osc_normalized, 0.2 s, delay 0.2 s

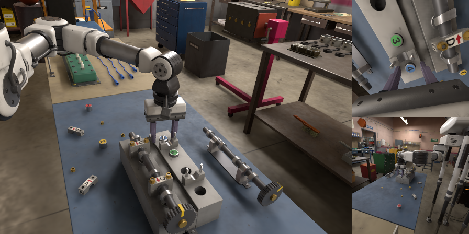R 627 -2 82, 0 0 -100, -94 35 1, 50. Base. Camera 272 -499 530, 53 67 -52, 80 -59 6

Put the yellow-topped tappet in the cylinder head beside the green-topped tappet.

[-0.032, 0.032, 0.156, -0.001, -0.001, 0.014, 0.08, 0.000, 0.000, 0.000]
